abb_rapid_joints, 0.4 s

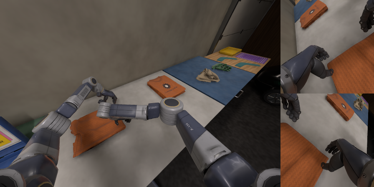R joints -20 76 -91 60 53 -96 127, 471 132 870, -6 16 -99, 70 -69 -16, 45, tips 15 16 125, 21 77 125, 4 77 125, -12 78 122, -28 80 109. L joints 29 70 -63 37 82 -76 -56, 633 246 871, -15 10 -98, -52 84 16, 45, tips 15 -16 124, 21 -77 126, 4 -77 125, -12 -78 121, -27 -79 109. Torso joints 582. Base. Head 0 42. Camera 118 2 1450, 74 0 -67, 0 -100 0
T_ROB_R: MoveAbsJ [-19.7,75.7,-90.7,59.9,53.2,-96.0,127.3], vmax, fine, tool0;
T_ROB_R: g_MoveTo 45.4;
T_ROB_R: Set_thumb [15.1,16.5,124.5];
T_ROB_R: Set_index [21.0,77.0,125.4];
T_ROB_R: Set_middle [4.0,76.8,125.2];
T_ROB_R: Set_ring [-12.3,77.7,121.5];
T_ROB_R: Set_little [-27.8,79.6,109.1];
T_ROB_L: MoveAbsJ [29.2,69.8,-63.4,37.1,82.1,-75.9,-56.4], vmax, fine, tool0;
T_ROB_L: g_MoveTo 45.4;
T_ROB_L: Set_thumb [15.0,-16.4,124.2];
T_ROB_L: Set_index [20.9,-76.6,125.7];
T_ROB_L: Set_middle [4.0,-77.0,125.3];
T_ROB_L: Set_ring [-12.1,-77.8,121.5];
T_ROB_L: Set_little [-27.5,-79.3,108.9];
Set_torso [582.2];
Set_base [0.0,0.0,0.0];
Set_head [0.0,42.0];

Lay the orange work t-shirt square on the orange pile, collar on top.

T_ROB_R: MoveAbsJ [-21.5,72.5,-92.0,56.3,50.5,-93.3,128.2], vmax, fine, tool0;
T_ROB_R: g_MoveTo 45.3;
T_ROB_R: Set_thumb [15.0,16.2,124.5];
T_ROB_R: Set_index [21.1,77.2,125.4];
T_ROB_R: Set_middle [4.1,76.9,125.2];
T_ROB_R: Set_ring [-12.4,77.8,121.5];
T_ROB_R: Set_little [-27.7,79.7,109.1];
T_ROB_L: MoveAbsJ [28.6,66.6,-62.4,34.7,81.9,-72.6,-59.9], vmax, fine, tool0;
T_ROB_L: Set_index [21.0,-76.6,125.2];
T_ROB_L: Set_middle [3.9,-77.6,125.3];
T_ROB_L: Set_ring [-12.2,-78.4,121.4];
T_ROB_L: Set_little [-27.4,-79.5,108.9];
Set_base [0.1,-0.2,0.0];
